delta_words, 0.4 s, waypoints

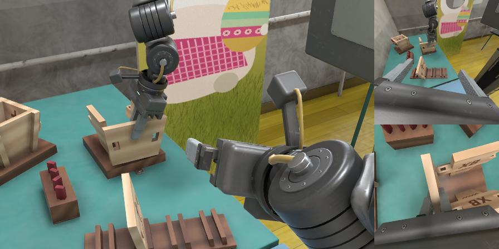R -131 499 875, -36 93 0, -43 -16 89, 15. L 63 277 425, -21 38 90, 96 25 12, 110. Base. Camera 617, 0 48 88, 100 0 0

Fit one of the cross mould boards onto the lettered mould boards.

R left 7 down 4 away 8 tipright 1 close 15 L right 0 B500500500
